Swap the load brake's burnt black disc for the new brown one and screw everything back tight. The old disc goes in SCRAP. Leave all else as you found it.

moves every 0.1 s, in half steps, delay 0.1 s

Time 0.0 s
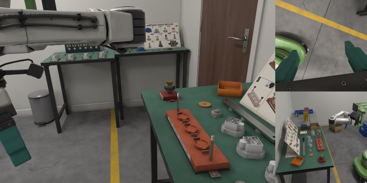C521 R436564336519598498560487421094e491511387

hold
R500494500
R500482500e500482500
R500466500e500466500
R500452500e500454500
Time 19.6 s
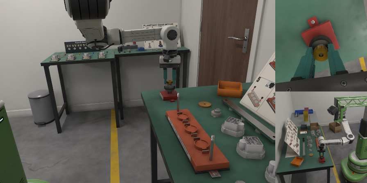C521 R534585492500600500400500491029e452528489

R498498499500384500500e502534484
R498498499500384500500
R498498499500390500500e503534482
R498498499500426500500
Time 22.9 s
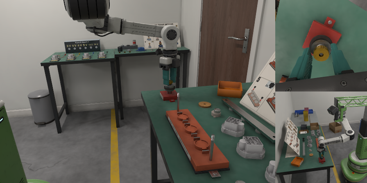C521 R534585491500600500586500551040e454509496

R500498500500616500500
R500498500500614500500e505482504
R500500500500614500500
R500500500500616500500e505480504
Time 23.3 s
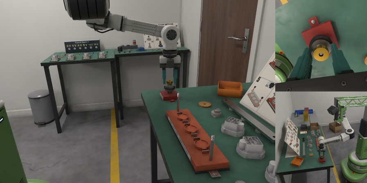C521 R534585492500600500592500461040e455505497

R500500500498616499500
R500498500500616500500
R498500499500594500500
R501500498500550500500
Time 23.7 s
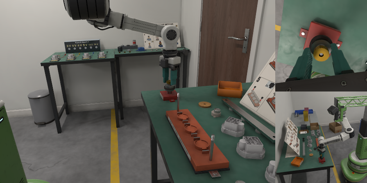C521 R534585491500600500546500411040e456502497

R500500500
R500498500500502500500
R500498500500500500460
hold
hold
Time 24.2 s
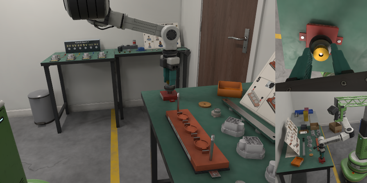C521 R534585491500600500540500408040e456502497

hold
hold
hold
R498500499500478500500e502496501
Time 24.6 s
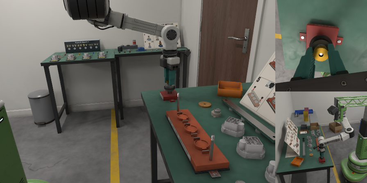C521 R534585492500600500540500408029e456502497

R498500499500434500500
R500500500500400500500
R500500500500388500500e492514498
R500500500500386500500
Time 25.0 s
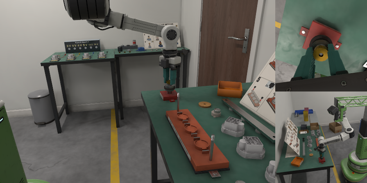C521 R534585492500600500586500448029e455504497

R498500499500384500500e497514497
R498500499500384500500
R498500499500384500500
R498500499500384500500e495518496
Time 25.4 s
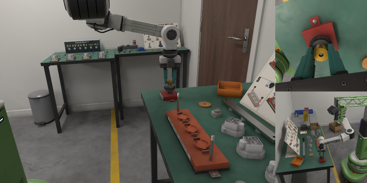C521 R534585491500600500596500529029e454508496

R498500499500384500500
R498500499500384500500
R498500499500384500500e495520495
R498500499500386500500
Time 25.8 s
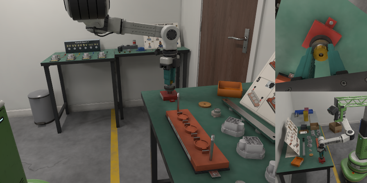C521 R534585492500600500542500591029e453512495

R498500499500386500500
R498500499500384500500e498524493
R498500499500384500500
R498500499499384502500
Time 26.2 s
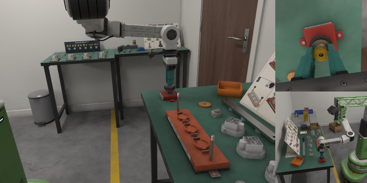C521 R534585492500600500471500596029e452517494

R498500499499384502500e498526491
R498500499500384500500
R498500499500384500500
R498498499500384500500e499530489
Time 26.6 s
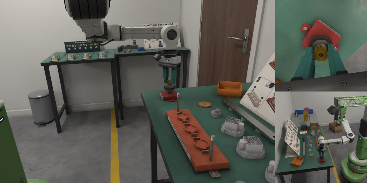C521 R534585492500600500409500542029e452523491

R498498499500384500500
R498498499499384502500
R498498499500384500500e502534484
R498498499500386500500
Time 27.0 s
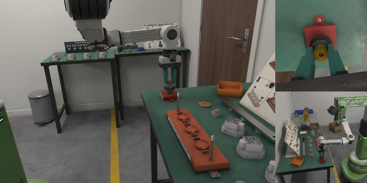C521 R534585492500600500408500461029e452530488

R498498499500386500500e505534483
R498498499500406500500
R498500499500448500500
hold
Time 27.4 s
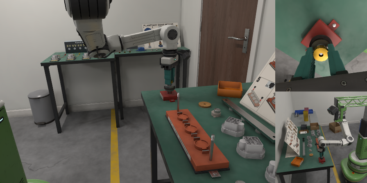C521 R534585492500600500458500409029e452536485

hold
R498500499500502500511
hold
hold
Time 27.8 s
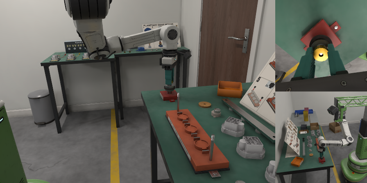C521 R534585492500600500459500409031e452536485

hold
R501498498500506500500
R502498501500542500500
R502500501500586500500e499466518
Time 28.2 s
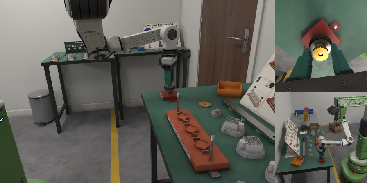C521 R534585491500600500449500414040e452536486

R500500500500610500500
R498498499500614500500
R501498498500614500500e500462516
R500500500500616500500
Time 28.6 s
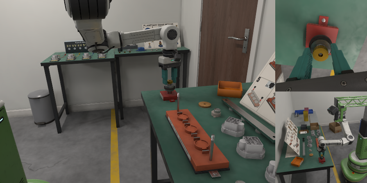C521 R534585491500600500401500488040e451527490

R500500500500616500500
R500498500500616500500e503466513
R500498500500616500500
R500498500500614500500
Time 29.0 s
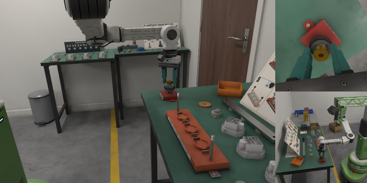C521 R534585492500600500425500566040e452520492

R500500500500614500500e504472509
R500500500500616500500
R500500500500616500500e506468510
R500500500500614500500
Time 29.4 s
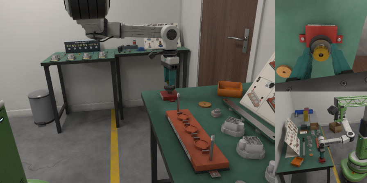C521 R534585491500600500489500599040e452515494

R500498500500614500500
R498498499500616500500
R500498500500616500500e507474506
R500500500500616500500
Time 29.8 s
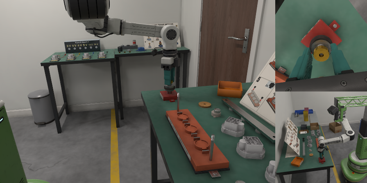C521 R534585491500600500566500575040e453510495

R500500500500616500500
R500500500500614500500e503480505
R500498500500614500500
R500498500500616500500
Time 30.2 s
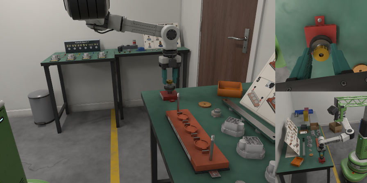C521 R534585492500600500600500491040e455506496

R498498499500616500500e503482503
R498500499500610500500
R500500500500574500500
hold
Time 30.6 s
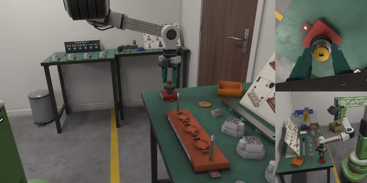C521 R534585492500600500574500433040e455503497

hold
R500500500500500500460
hold
hold
hold
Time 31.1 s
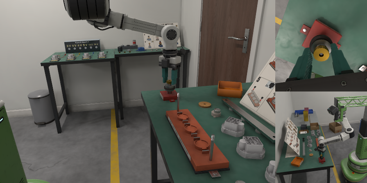C521 R534585492500600500574500433030e455503497

hold
hold
R500498500500494500500
R500498500500458500500
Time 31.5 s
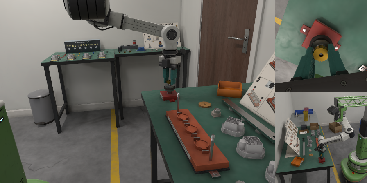C521 R534585492500600500575500434029e455503497

R500498500500414500500e496506499
R500498500500390500500
R500498500500386500500
R498498499500384500500e495516496
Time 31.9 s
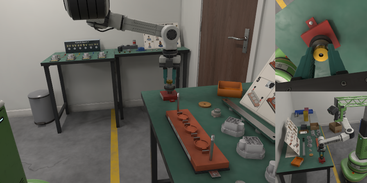C521 R534585491500600500600500498029e455506496

R498498499500384500500
R498498499500384500500
R498498499500384500500e495516496
R498498499500384500500
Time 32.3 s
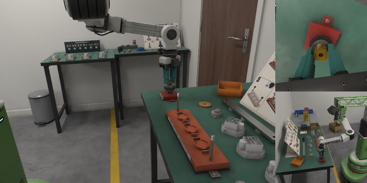C521 R534585491500600500568500573029e453510496

R498498499500386500500
R498498499500386500500e495520495
R498498499500384500500
R498498499500384500500
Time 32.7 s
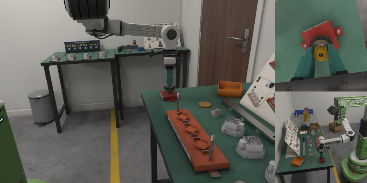C521 R534585492500600500491500600029e452514494

R498498499500384500500e498522493
R498498499499384502500
R498498499499384502500
R498498499500384500500
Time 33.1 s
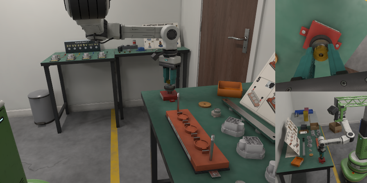C521 R534585492500600500414500551029e452520493

R498498499500384500500e499528489
R498498499500386500500
R498498499500386500500
R498498499499384502500e501530488
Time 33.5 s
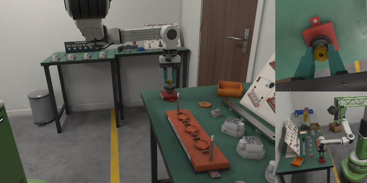C521 R534585492500600500404500471029e451527490

R498498499500384500500
R498498499500384500500
R498498499500390500500e505534483
R498498499500426500500
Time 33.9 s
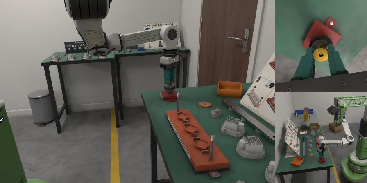C521 R534585492500600500454500411029e452534486

hold
hold
hold
R498498499500500500511
hold
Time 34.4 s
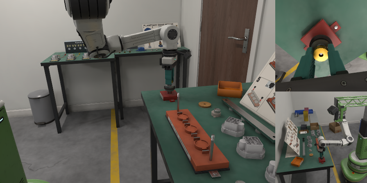C521 R534585492500600500460500409029e452535486

hold
R500498500
hold
hold
R501500498500522500500
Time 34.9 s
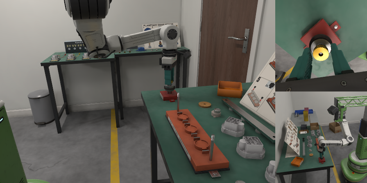C521 R534585492500600500459500409040e452535486

R501500498500566500500e499476512
R500498500500600500500
R500498500500614500500e499460520
R501500498500616500500
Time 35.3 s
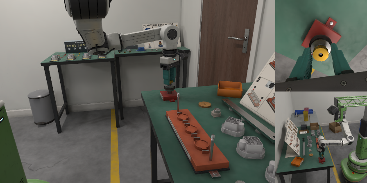C521 R534585492500600500420500440040e452529489

R500500500500616500500
R500498500500614500500e503464513
R500498500499614502500
R500500500500616500500
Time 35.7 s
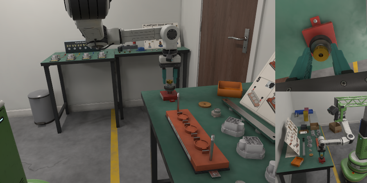C521 R534585492500600500402500519040e452522492

R500500500498616499500e501470511
R498498499500616500500
R498498499500614500500
R500500500500614500500e504470509
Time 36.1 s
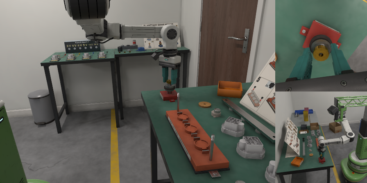C521 R534585491500600500449500586040e452516494

R500500500500616500500
R500500500500616500500
R500500500500616500500
R500498500500614500500e505476505
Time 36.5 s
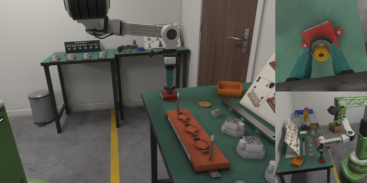C521 R534585492500600500530500595040e453511495

R500498500500614500500
R500498500500616500500
R500500500500616500500e503480505
R498500499500616500500
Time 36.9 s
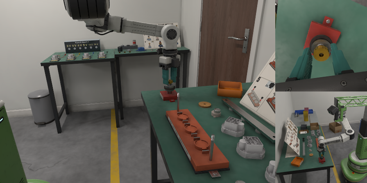C521 R534585492500600500595500532040e454507496

R498500499500616500500
R500498500500614500500e505480504
R500498500500614500500
R500500500498594499500
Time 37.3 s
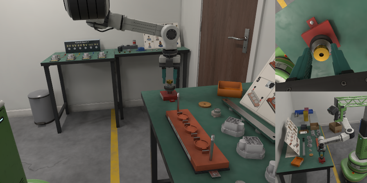C521 R534585491500600500592501461040e455503497

R500500500498552499500
hold
hold
R501498498500498500460
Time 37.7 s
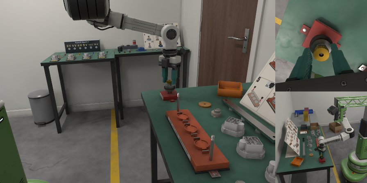C521 R534585492500600500574500433040e455503497

hold
R500500500
hold
hold
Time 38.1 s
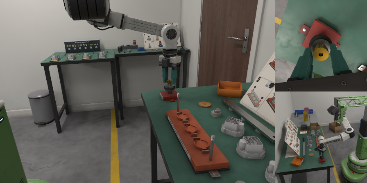C521 R534585491500600500574500433029e455503497

hold
R500500500500480500500
R500500500500436500500e498502499
R500498500500400500500
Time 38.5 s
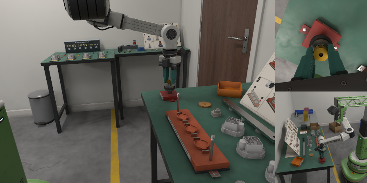C521 R534585491500600500586500449029e455503497

R500498500502386501500
R500498500502384501500e499514498
R498498499500384500500
R498498499500386500500
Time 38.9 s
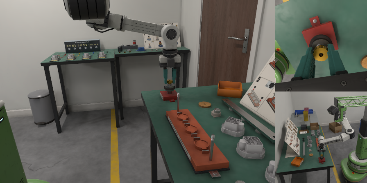C521 R534585491500600500596500529029e454507496

R498498499500386500500e495516496
R498498499500384500500
R498498499499384502500
R498498499500384500500e497518495
